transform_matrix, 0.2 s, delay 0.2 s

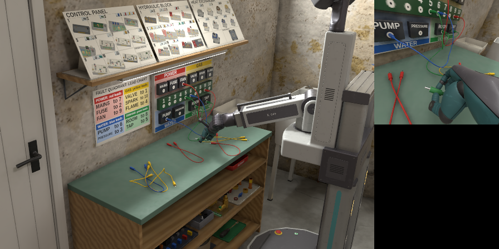R 642 76 59, 45 20 -87, 36 -93 -3, 0, tips 18 36 105, 19 58 104, 7 32 71, -8 29 65, -17 31 57. Base. Camera -427 1977 1027, 48 -79 -37, -85 -53 2
matrix: 0.816 0.363 0.450 0.642 0.302 -0.931 0.204 0.076 0.493 -0.030 -0.869 0.059; gripper: 0.000; thumb: 0.018 0.036 0.105; index: 0.019 0.058 0.104; middle: 0.007 0.032 0.071; ring: -0.008 0.029 0.065; little: -0.017 0.031 0.057
base: 0.000 0.000 0.000

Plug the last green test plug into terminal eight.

matrix: 0.902 0.201 0.383 0.634 0.181 -0.980 0.087 -0.014 0.393 -0.009 -0.920 0.097; thumb: 0.018 0.042 0.101; index: 0.020 0.050 0.100; ring: -0.008 0.029 0.063
